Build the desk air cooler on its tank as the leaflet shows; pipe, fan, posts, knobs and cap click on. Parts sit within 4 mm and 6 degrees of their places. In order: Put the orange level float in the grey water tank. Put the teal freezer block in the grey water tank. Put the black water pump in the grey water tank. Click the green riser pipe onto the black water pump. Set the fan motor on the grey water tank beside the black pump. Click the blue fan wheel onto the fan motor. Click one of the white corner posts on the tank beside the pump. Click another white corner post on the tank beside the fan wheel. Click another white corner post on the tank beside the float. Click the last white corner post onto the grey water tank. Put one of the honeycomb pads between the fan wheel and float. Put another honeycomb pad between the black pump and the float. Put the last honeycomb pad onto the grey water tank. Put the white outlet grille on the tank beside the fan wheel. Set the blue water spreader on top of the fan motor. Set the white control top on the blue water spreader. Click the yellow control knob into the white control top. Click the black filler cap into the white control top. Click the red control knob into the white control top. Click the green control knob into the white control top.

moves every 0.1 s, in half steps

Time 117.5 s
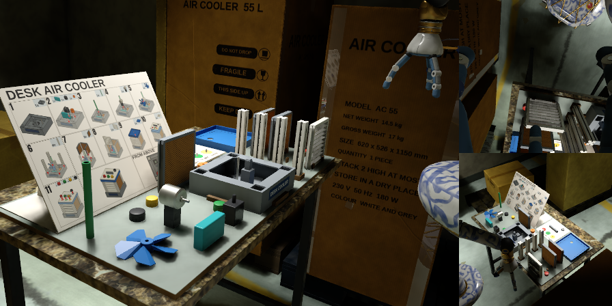C519 R636543540500600501425501433142t500418647i571541647m429541647e660451467

hold
B502502502
B508509507
B516518513
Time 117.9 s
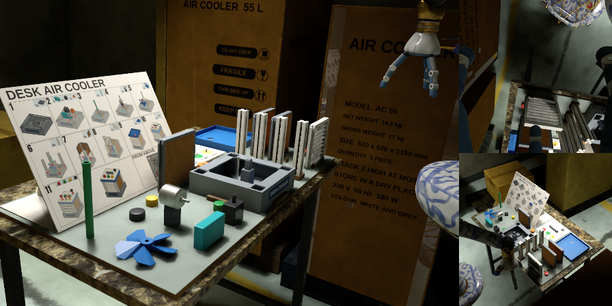C519 R634543540500600501426500433142t500418647i571541647m429541647e658451467

B523526520
B529533526
B534540530
B538545533
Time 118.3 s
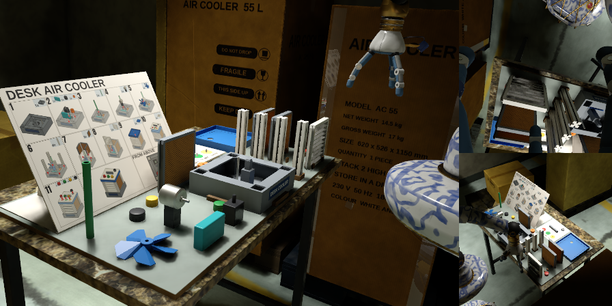C519 R604543536500600501432500427142t500418647i571541647m429541647e638451465

B541548536
B542549537
B542549537
B540547536
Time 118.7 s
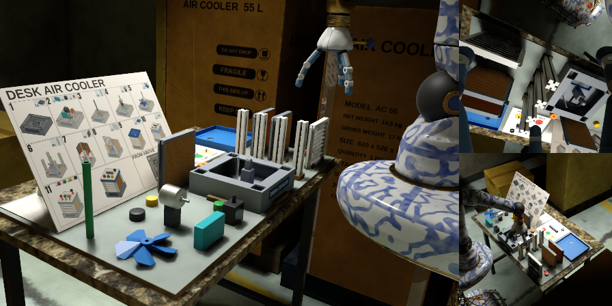C519 R566543526500600501441501419142t500418647i571541647m429541647e608451460

B537543532
B533537528
B527531524
B521524519
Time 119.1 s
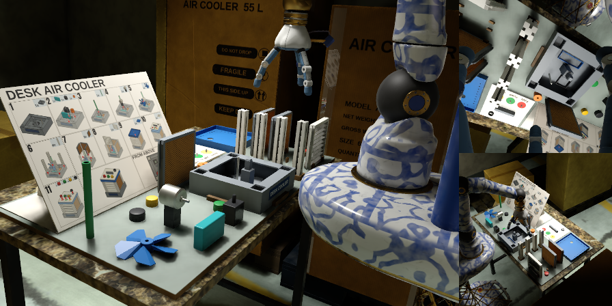C519 R539543516500600501448501415142t500418647i571541647m429541647e585451453

B513515512
B506506505
hold
hold
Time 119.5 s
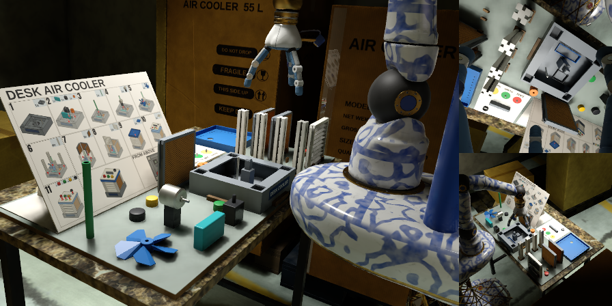C519 R535543514500600501449501414142t500418647i571541647m429541647e579451451

hold
hold
R497498501
R490496503503504499500
R474490507505510498500
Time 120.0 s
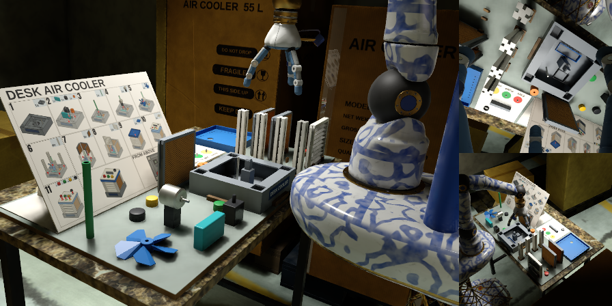C519 R534543515500600501448501415142t500418647i571541647m429541647e579451452

R453484513505516498500
R432482516505522498500e447508511
R416488514504526499500e443512522
R405496510500528500500e440516531
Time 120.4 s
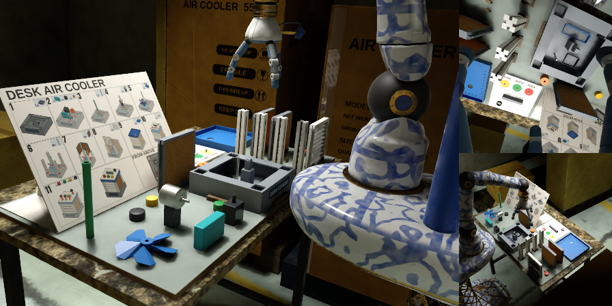C519 R520540518503600505435505424142t500418647i571541647m429541647e568453454

R398506505497530503500e441520540
R399512502492530505500e448524549
R408514496488530509500e458524551
R421512495488526510500e470524548
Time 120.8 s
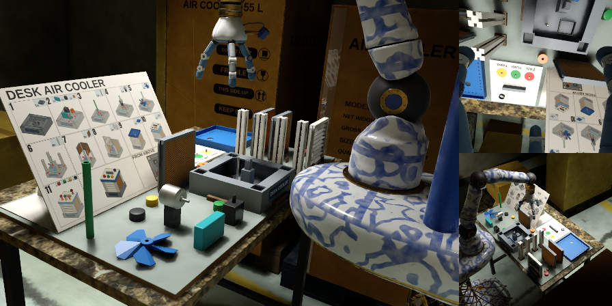C519 R499542518500600498420499440142t500418647i571541647m429541647e556458464

R440510495488520509500e480520542
R460504498491514507500e491514531
R479502499493508506500
hold
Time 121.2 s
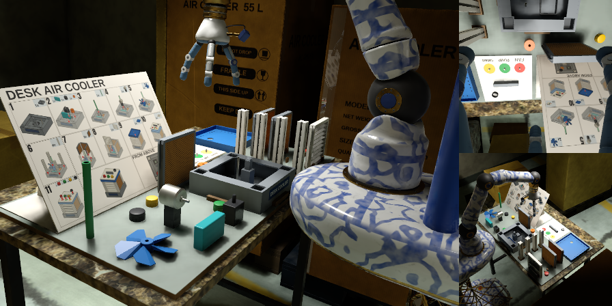C519 R489544517495599491414491450142t500418647i571541647m429541647e553461470

hold
R500498500500500500500
hold
R500504500t500504500i496498500m504498500
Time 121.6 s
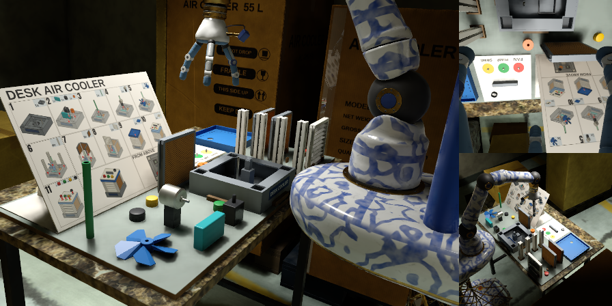C519 R489544517495599491414491451142t500418647i571541647m429541647e553461470

R500516500t500510500i492495500m508495500
R500526500t500512500i490494500m510494500
R500534500t500510500i491495500m509495500
R500542500t500507500i491495500m509495500
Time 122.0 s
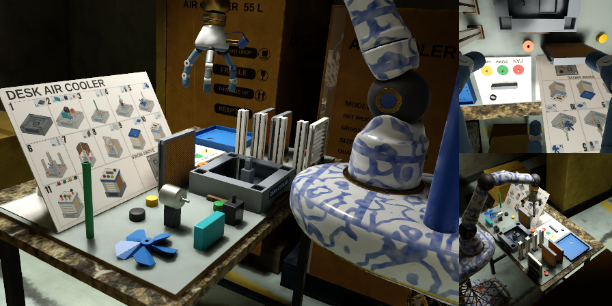C519 R489549517495599491414491451122t500431647i560534647m440534647e552462471

R499548502t500505500i491495500m509495500
R499554502t500505500i491495500m509495500
R498558499t500506500i491495500m509495500
R498560499500502500500t500507500i491495500m509495500
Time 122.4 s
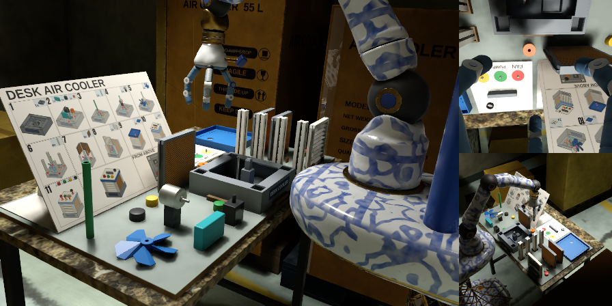C519 R489561517495599491413491451100t500438647i549528647m451528647e549465474

R498558499t500508500i490494500m510494500
R500560500t500508500i490494500m510494500
R499560502t500508500i490494500m510494500
R499560502t500508500i491495500m510495500
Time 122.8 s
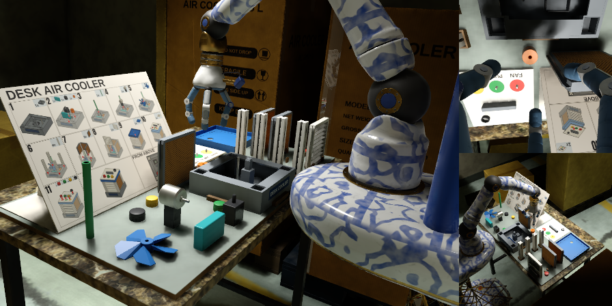C519 R489574517495599490413491451076t500448647i537521647m463521647e545468477

R500556500501500503500t500509500i495497500m505497500
R500554500t500512499i496498499m504498499
R500548500t500502499i496498499m504498499
R499544502500502500500t500512497i482490494m518489494
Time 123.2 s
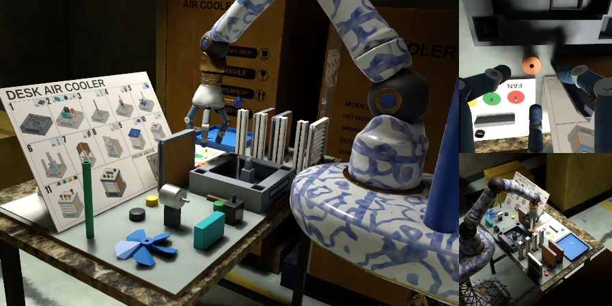C519 R489586517494599491413491451058t500460646i531518646m469518646e541473481

R500538500t500504500i499500500m500499500
R500534500t500504501i504502501m495502501
R500528500
R500524500
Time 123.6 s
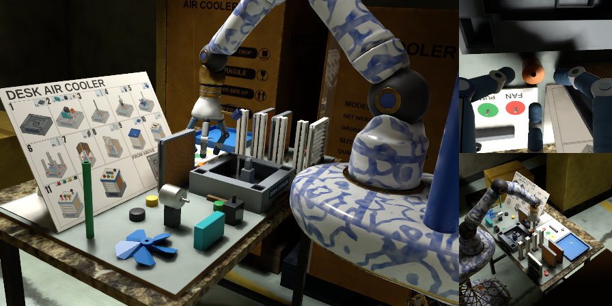C519 R488594517494599491413491452052t500465647i529517646m471516646e539476484

R500518500
R500512500
hold
hold
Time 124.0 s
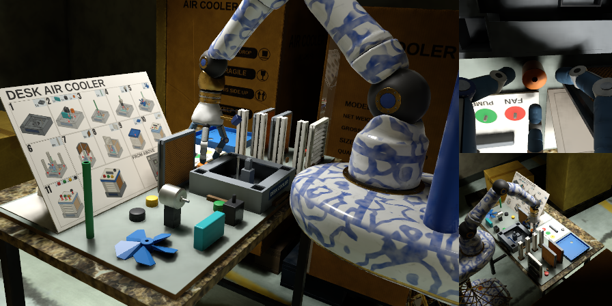C519 R488597517494599491413491452054t500465647i530517646m469517646e538478485

hold
R498516499t500505500i497498500m504499500
R499530497500498500500i496498500m504498500
R498530499t500505500m504498500
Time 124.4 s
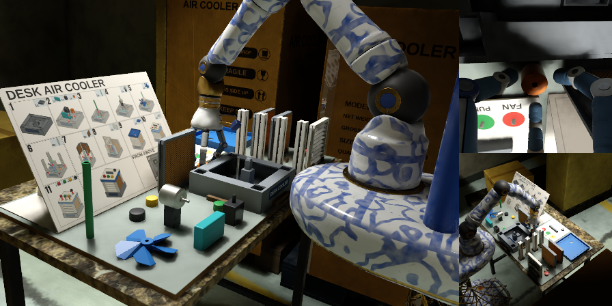C519 R488601517495599491413491451047t500469647i527516646m472516646e536479486

R500520500t500505500i496498500m504498500
R500508500t500505500i496498500m504498500
R500502500t500505500m504498500
Rt500505500i496498500m504498500
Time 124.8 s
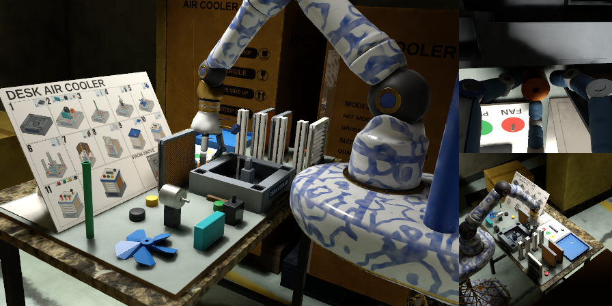C519 R488603517494599491413491451036t500475647i523514646m477514646e535481487

Rt500505500i497498500m504498500
Rt500505500i497498500m504498500
Rt500503500i496498500m504498500
Rt500503498i496497498m503497498
Rt500507497i491495496m508495496
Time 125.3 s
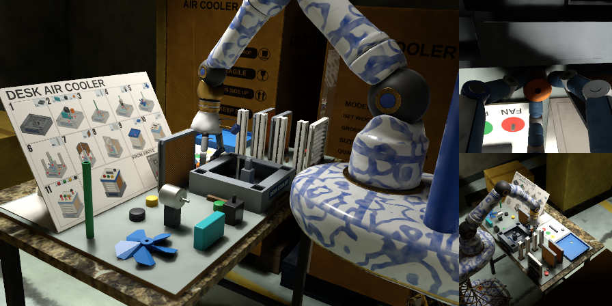C519 R488603517494599491413491451030t500479647i521512647m479512647e535481486

Rt500510495i488493494m512493494
hold
R501494498
R503470499
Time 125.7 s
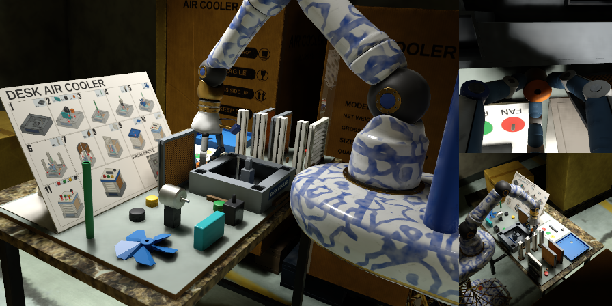C519 R488602517494599491413491451028t500480646i520512646m480512646e536481486

R504442499500504500500
R510426495500522500500
R521424489500540500500
R537436481500550500500
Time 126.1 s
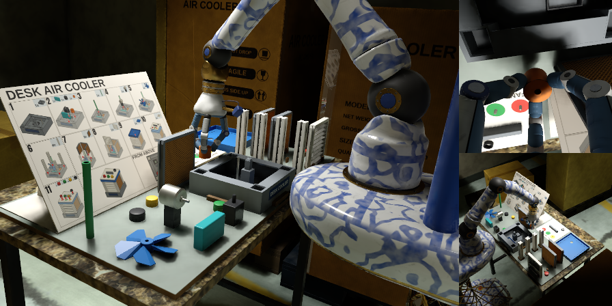C519 R490590516493599492408490461028t500480646i520512646m480512646e542471480

R549454475500554500500
R559474473500558500500
R564488470500556500500
R560496471501548498500
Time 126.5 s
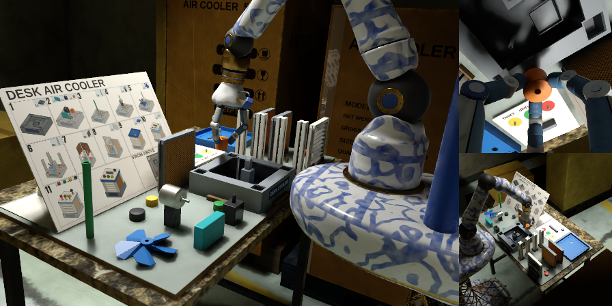C519 R503581510489599497401490507028t500480646i520512646m480512646e551462470

R554500475501542498500
R541508481500526500500
R528514487500510500500
R515510493
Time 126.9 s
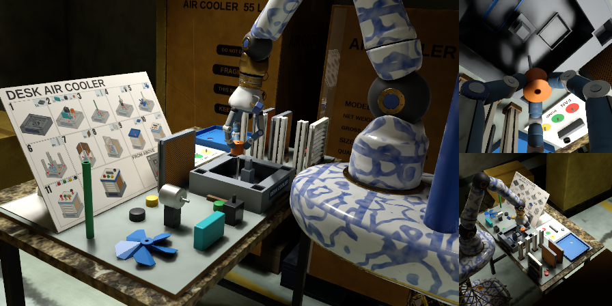C519 R512582506489599500404489528028t500480646i520512646m480512646e556459466

Rt500508497m512495495
hold
hold
R500502500499500497500t500507497i491494496m510495496
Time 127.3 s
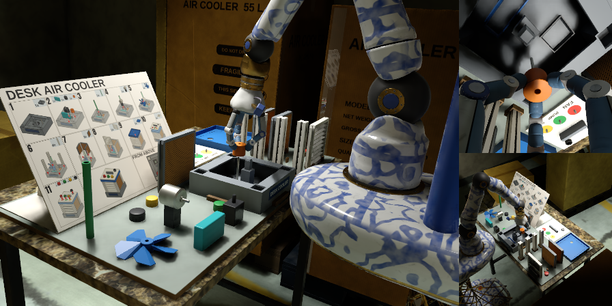C519 R513583505489599499404490527028t500480646i520512646m480512646e556459466

R498504499499500496500t500506497i492494496m509496496
R498506499t500506498i493495497m508496497
R500508500t500505498m508497497
R500510500i493496497m507497497
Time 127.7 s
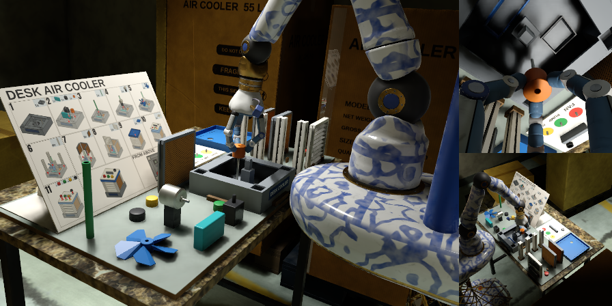C519 R513584505491600499404492527029t500479646i521512646m480512646e554459466

R500512500
R500512500t500504498i495497498m505498498
R500510500
R500510500
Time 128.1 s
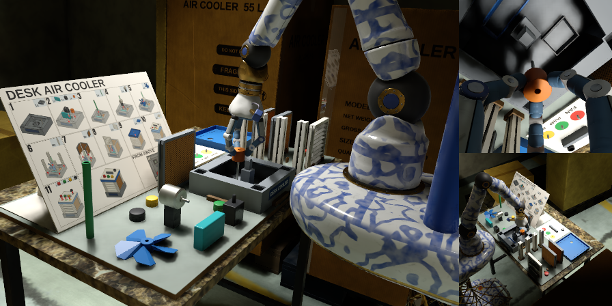C519 R512587505491600499404492527029t500479646i521512646m480512646e553460468

R502510501t500504499i495498498
R502510501
R500512500
R500512500497500501500
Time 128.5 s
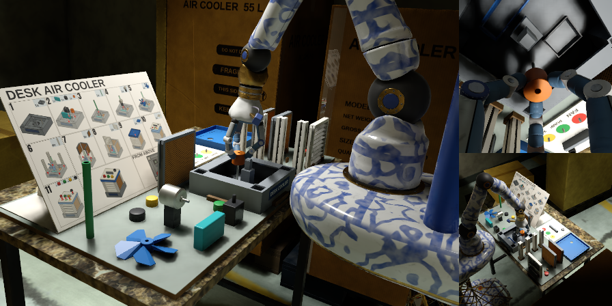C519 R513589505491600499404492527030t500479646i521512646m480512646e552461469

R500510500
R500510500
R500510500
R500512500499500502500
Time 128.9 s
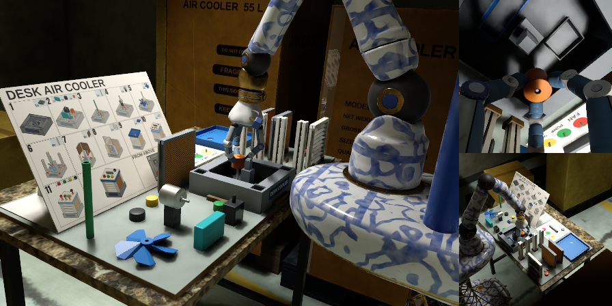C519 R513592505491600498404492527030t500479646i521512646m480512646e551463471

R500512500
R500508500
hold
hold
Rt500503499
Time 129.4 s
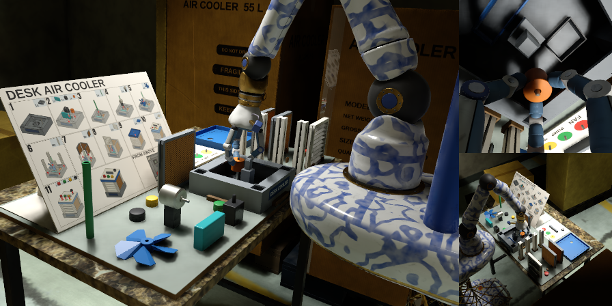C519 R513594505490599498404491528030t500479646i521512646m480512646e550463472

R500500500t500501499i498499499m502499499
Rt500499500i501500500m499500500
Rt500499500i501501500m499501500
Rt500498500i502501500m498501500
Rt500498500i502501500m498501500
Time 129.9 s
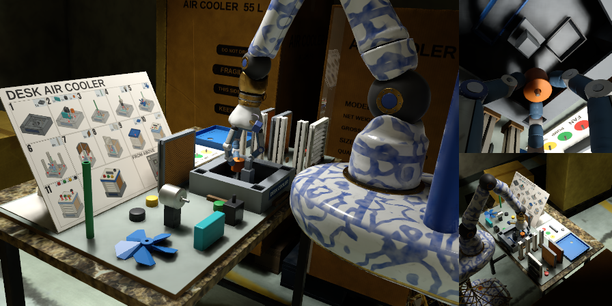C519 R513594505490599498404491528033t500478646i522513646m478513646e550463472

Rt500496500i503502500m497502500
Rt500495500i502501500m498501500
hold
Rt500497500
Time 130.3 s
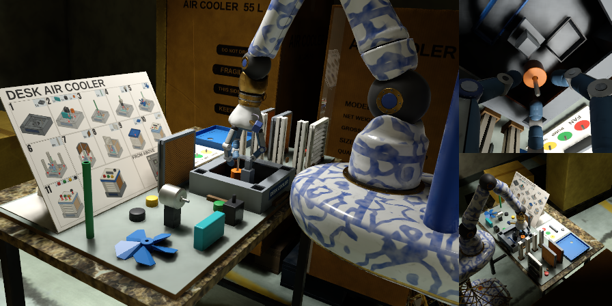C519 R513594505490599498404491528040t500473646i525515646m476515646e550463472

R500498500
R500486500
R500470500
R502464501
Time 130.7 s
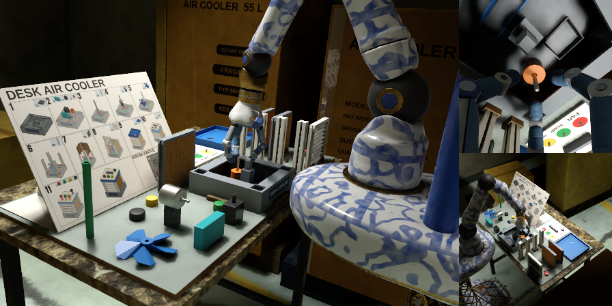C519 R513590505490599498404491527041t500471647i525515646m476515646e552462470

R500466500
R500478500
hold
hold
